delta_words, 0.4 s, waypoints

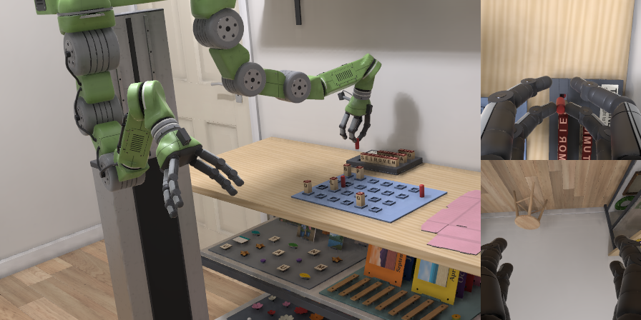R -115 435 1257, 44 71 -55, 78 0 63, 126, tips 18 -74 147, 18 74 147, -18 74 147, -18 -74 147. L 327 611 2236, -21 96 20, 73 2 68, 21, tips 18 19 146, 18 -19 147, -18 -12 145, -18 13 145. Base. Camera 1518, -3 28 96, 99 10 0

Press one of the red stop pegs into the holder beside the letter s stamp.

R near 1 tipaway 0 L right 1 down 30 away 7 tipaway 1 tipright 1t500500500i500500500m500514494r500486494 B500500500
